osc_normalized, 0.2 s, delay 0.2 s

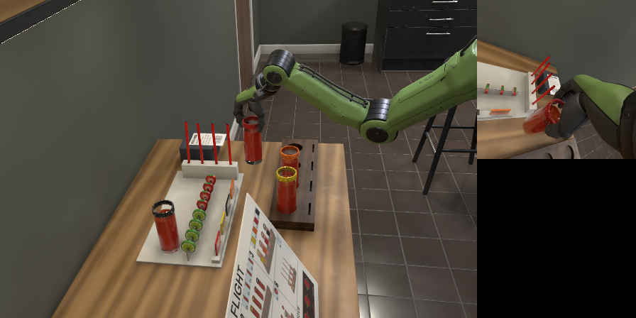R 607 -386 1053, -5 -9 -99, 83 -55 0, 44, tips 16 16 124, 25 75 125, 6 75 125, -10 43 56. Base. Camera 428 680 1644, 17 -82 -55, -98 -17 -6

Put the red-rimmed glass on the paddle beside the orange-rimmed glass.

[0.000, 0.000, 0.000, 0.000, 0.000, 0.000, 0.39, 0.000, 0.000, 0.000, 0.000, 0.000, 0.000, 0.000, 0.000, 0.000, 0.000, 0.000, 0.000, -0.123, 0.003, -0.079]
